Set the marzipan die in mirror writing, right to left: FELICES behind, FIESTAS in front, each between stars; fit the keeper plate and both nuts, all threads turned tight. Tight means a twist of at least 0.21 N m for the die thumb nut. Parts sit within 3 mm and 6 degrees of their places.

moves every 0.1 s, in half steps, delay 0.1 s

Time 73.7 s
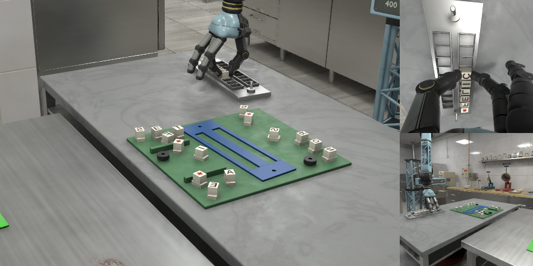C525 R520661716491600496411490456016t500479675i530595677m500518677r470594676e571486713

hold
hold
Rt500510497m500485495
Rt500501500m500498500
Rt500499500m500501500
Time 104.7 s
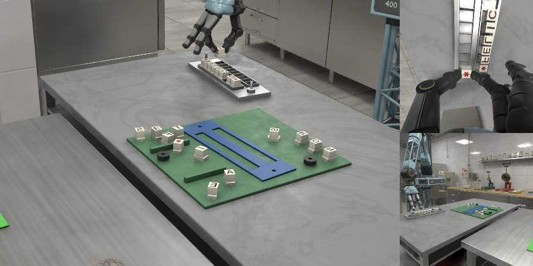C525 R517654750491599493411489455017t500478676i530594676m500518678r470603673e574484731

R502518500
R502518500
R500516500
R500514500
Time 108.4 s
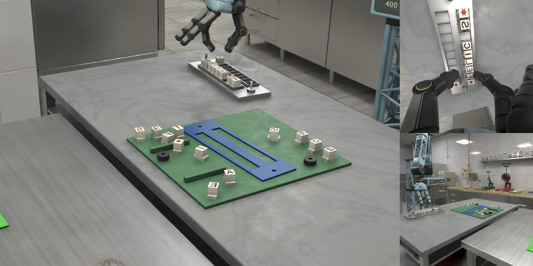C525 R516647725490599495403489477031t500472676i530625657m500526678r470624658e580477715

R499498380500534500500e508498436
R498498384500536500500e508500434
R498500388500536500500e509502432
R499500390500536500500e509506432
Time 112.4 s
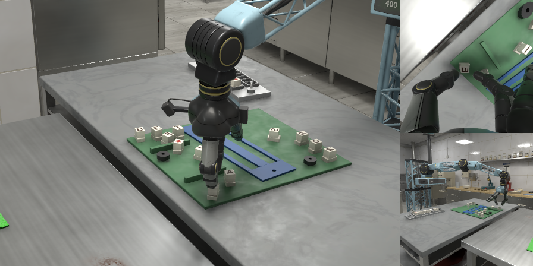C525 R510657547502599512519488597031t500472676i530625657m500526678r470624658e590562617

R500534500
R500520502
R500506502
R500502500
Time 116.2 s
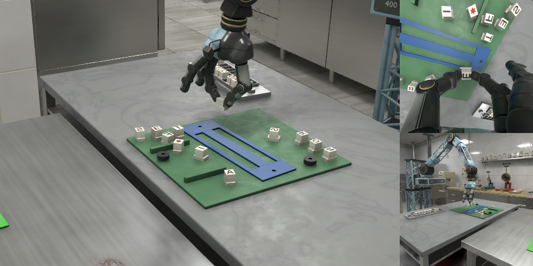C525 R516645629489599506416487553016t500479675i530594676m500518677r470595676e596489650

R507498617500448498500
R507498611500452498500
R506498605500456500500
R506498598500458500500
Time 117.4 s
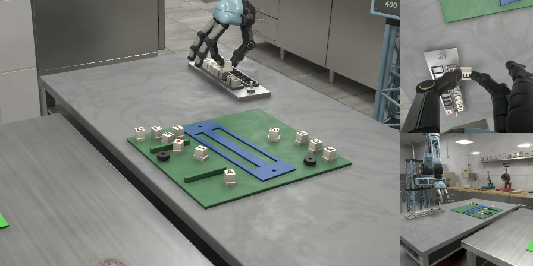C525 R522644697489599495408488464016t500479675i530594676m500518677r470595676e585474703

R505512588502478500500
R503528561
R503536530
R501528511500500500500
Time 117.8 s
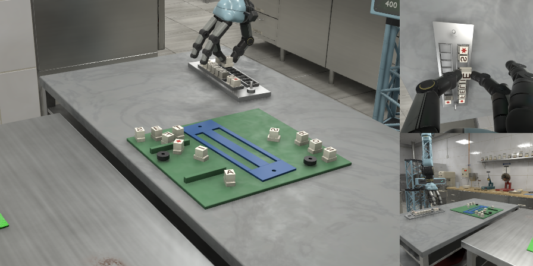C525 R522650711489599495412488455016t500479675i530594676m500518677r470595676e580477715

R501516504
hold
hold
hold
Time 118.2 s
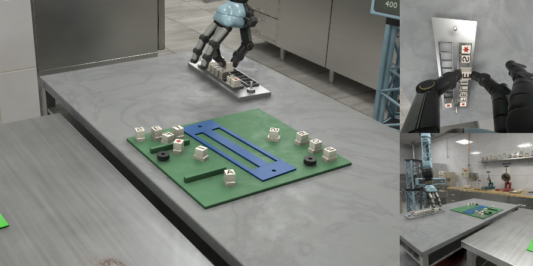C525 R522652711489599494412488455016t500479675i530594676m500518677r470595676e579478716

hold
hold
R501506496501500496500
R501514494503500495500
R500518494503500495500
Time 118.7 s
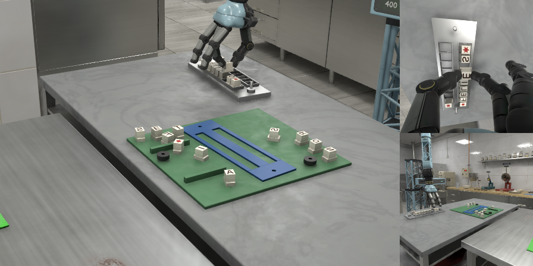C525 R523652711491599495412489455016t500479675i530594676m500518677r470595676e578479714

R501518496
R500518500
R500518500
R500516500
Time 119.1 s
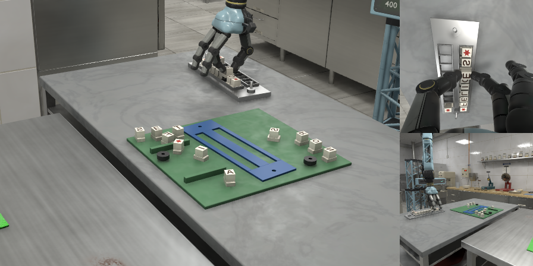C525 R523657710492600496411491455016t500479675i530594676m500518677r470595676e575482712

R502514500
R502512500
R500510500
R500508500
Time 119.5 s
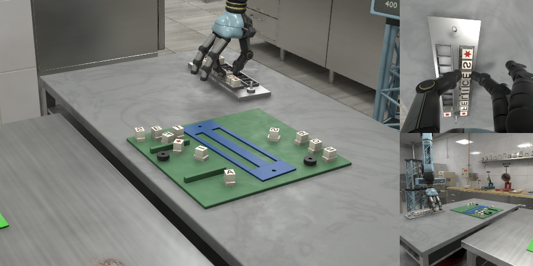C525 R523660710492600496411491455016t500479675i530594676m500518677r470595676e573484713

R500506500
hold
hold
hold
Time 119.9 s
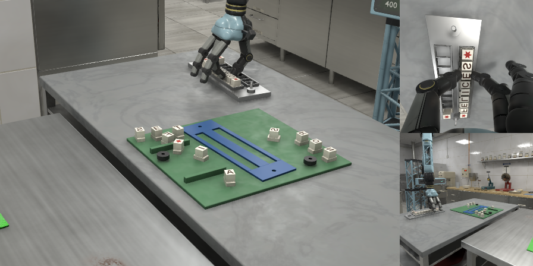C525 R523661710492600496411491455016t500479675i530594676m500518677r470595676e572485713

Rt500510497m500485495
Rt500501500m500499500
Rt500499500m500501500
hold
Rt500499499m500500499
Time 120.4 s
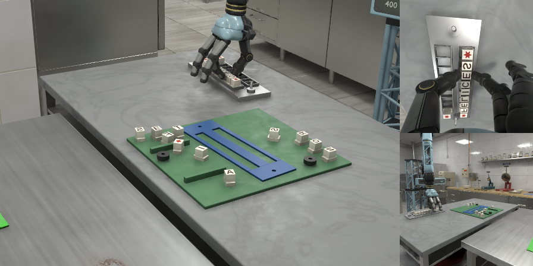C525 R523661710492600496411491455020t500477675i530594676m500520677r470595676e572485713

Ri500502499m500501500r500502499
Rt500496500m500504500
Rt500496500
Ri500503499r500503499
Ri500515492m500502500r500514493
Ri500520489r500520488
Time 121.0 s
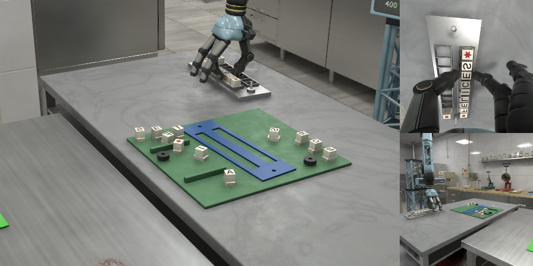C525 R523661710492600496411491455027t500473675i530597675m500524678r470598675e572485713

Ri500519488r500518488
Ri500515489r500515489
Rt500499501i500510492r500510492
R500496500
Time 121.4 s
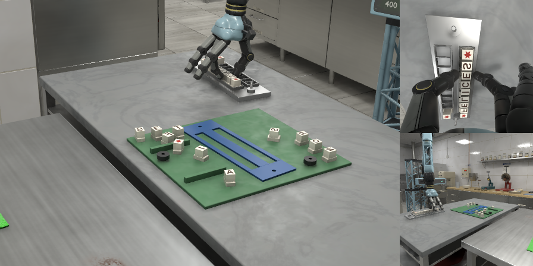C525 R523661710492600496411491455029t500473675i530619661m500525678r470620661e572485713

R500492500r500503497
R500484500
R500476500i500501499
R498458483500504500500
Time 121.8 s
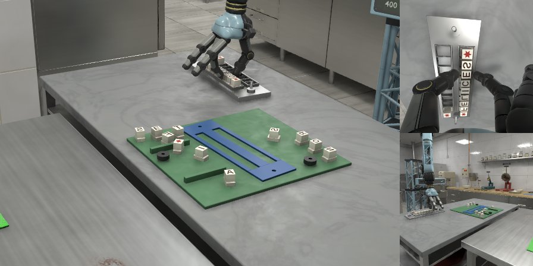C525 R523658710492600496411491455030t500472676i530624658m500525678r470624657e574482713

R494434451500512500500
R489436415500520500500e546464431
R487466389500524500500e524488430
R483494380500528500500e505508431
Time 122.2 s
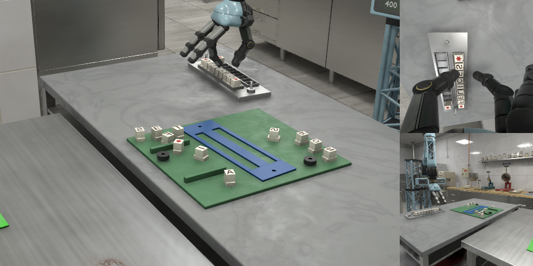C525 R521646697491600496407491464030t500472676i530625657m500525678r470624657e582476701

R482502378500530500500e500514434
R484500376500532502500e501516438
R485498379500534502500e501518440
R483500380500534502500e503522433
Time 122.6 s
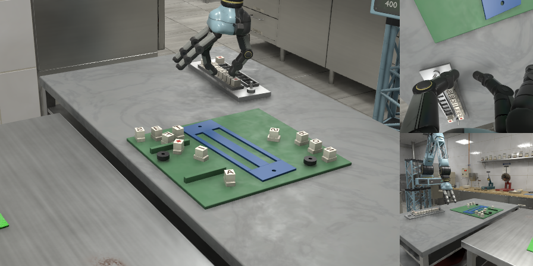C525 R517646671490600499401490487030t500472676i530625657m500525678r470624657e582480687

R483500380500534502500e511526418
R484500378500536502500e517528407
R484500376500538502500
R483500372500538502500
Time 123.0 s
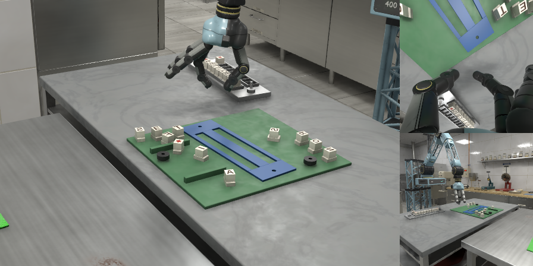C525 R513646646490599502402490514030t500472676i530625657m500525678r470624657e585486668

R482500369500536502500
R482500368501534502500
R482500369501532502500
R482500369500530502500
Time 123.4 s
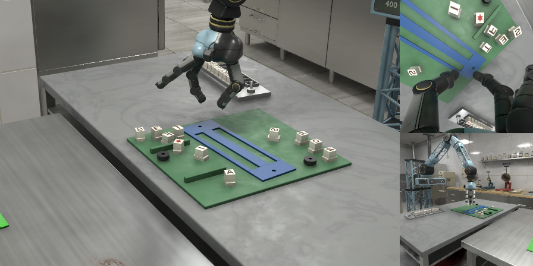C525 R508646617490599505409489540030t500472676i530625657m500525678r470624657e590498647

R483504378500526502500
R486510393500520502500
R489524423500510502500
R494536457
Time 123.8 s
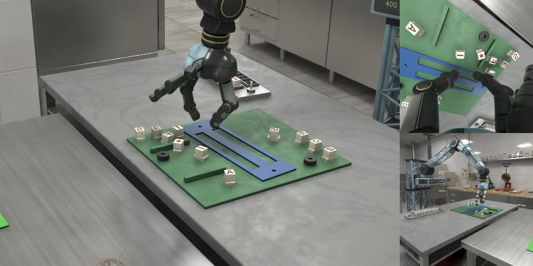C525 R505648592491599507418488556030t500472676i530625657m500525678r470624657e591511634

R496534484
R499520496
R500508498
hold
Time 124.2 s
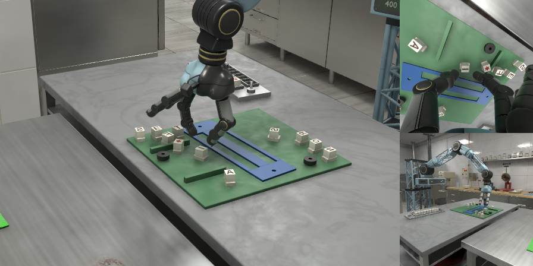C525 R504654589490599507418488556030t500472676i530625657m500525678r470624657e590516632

hold
hold
R499510504500502500500
R499522506
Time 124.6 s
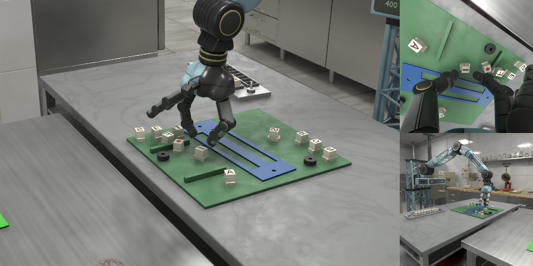C525 R504655589490599507418488556030t500472676i530625657m500525678r470624657e590516632

R499534506
R500538502
R500528500
R500514500
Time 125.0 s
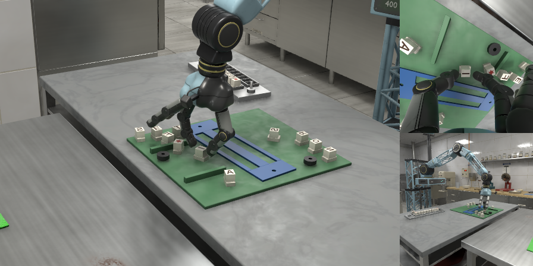C525 R504662589490599507418488556030t500472676i530625657m500525678r470624657e588520631

R501506502
hold
R500500500
hold
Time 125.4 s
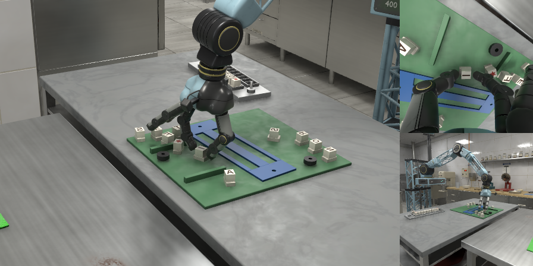C525 R504662590490599507418488556030t500472676i530625657m500525678r470624657e588521631

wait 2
Rt500504500m500497501
Rt500506500m500496501
Rm500496500
Rt500502500m500498500
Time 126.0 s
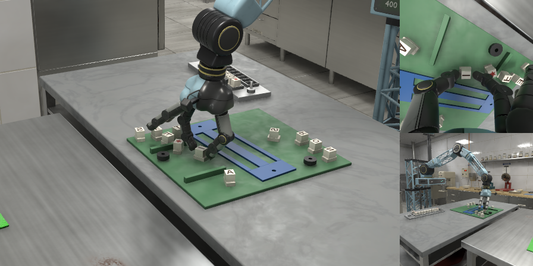C525 R504662590490599507418488556024t500475676i530625657m500522679r470624657e588521631

Rt500507498i500498502m500489497r500498502
Rt500513495i500493506m500479492r500495505
Rt500518493m500473488r500493506
Rt500516494i500492506m500477490r500492506
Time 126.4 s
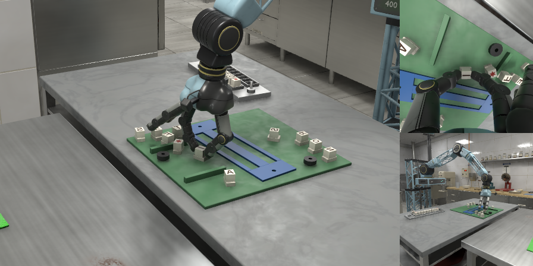C525 R504662590490599507418488556017t500478676i530621660m500518678r470622659e588521631

Rt500515494i500492506m500479491r500492506
Rt500513495i500492506m500481492r500492506
Ri500492505m500482493r500492505
Rt500512496i500492505r500492505
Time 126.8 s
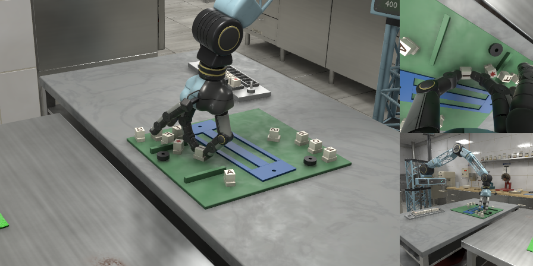C525 R504662590490599507418488556016t500479675i530612667m500518677r470612667e588521631

R500490500i500492505m500483493r500492505
R500472500i500492505r500492505
R501442511500498500500t500511496i500492505m500483494r500492505
R504410532500492500500i500494503m500484494r500494503
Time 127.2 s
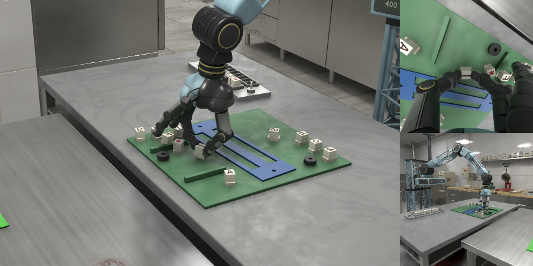C525 R504658590490599507418488556016t500479676i530602673m500518677r470602673e589516632

R508414566500486500500
R511452604500480500500
R513488627500478500500i500498501m500485494r500498501
R516498634500476498500t500510496i500497501r500497501e483436582
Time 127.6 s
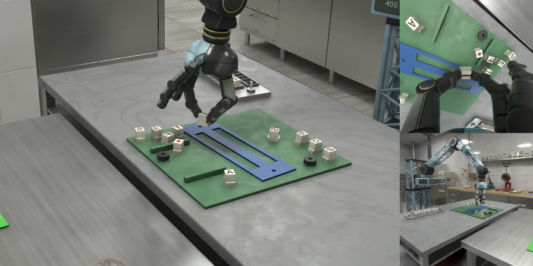C525 R506645606489599505412487546017t500479676i530598675m500518678r470598675e591498645

R517498634500472498500e480442586
R516498634502470499500e480448586
R516498632502470500500
R516498632500470500500
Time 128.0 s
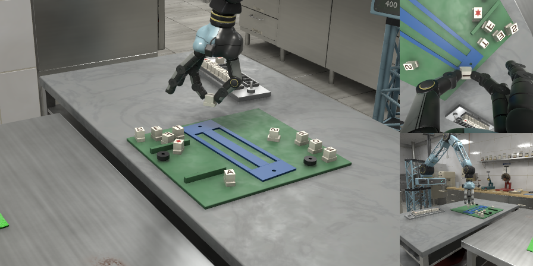C525 R510645635488599503404487526017t500479675i530594676m500518678r470595676e587486664

R515498634500470498500
R514498632500470498500
R514500625500470498500
R515500619500472498500e491478582
